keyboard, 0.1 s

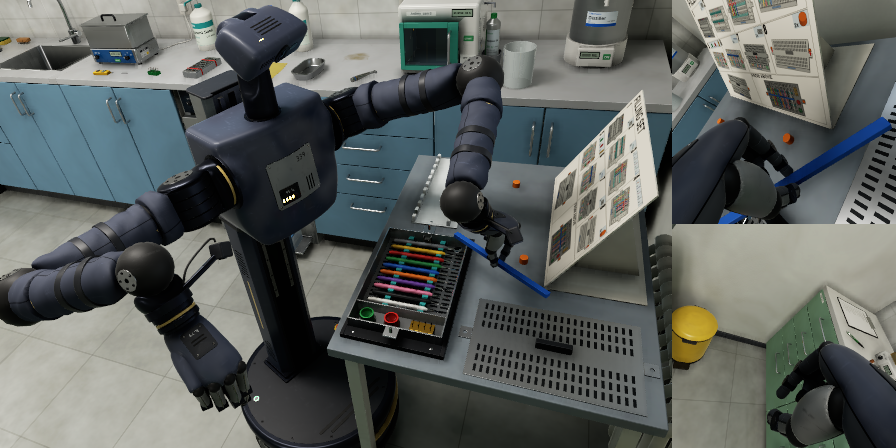R -225 624 427, 0 100 0, 69 0 -72, 5, tips 15 33 124, 16 61 125, 6 44 74, -10 40 66, -21 39 59. L 241 735 772, -1 100 3, -81 1 -59, 1, tips 15 -35 125, 16 -58 126, 6 -44 66, -10 -42 59, -22 -40 53. Base. Camera 1707, -8 61 79, 99 13 0

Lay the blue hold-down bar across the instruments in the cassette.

L> a11 r1 w4 e4 x1
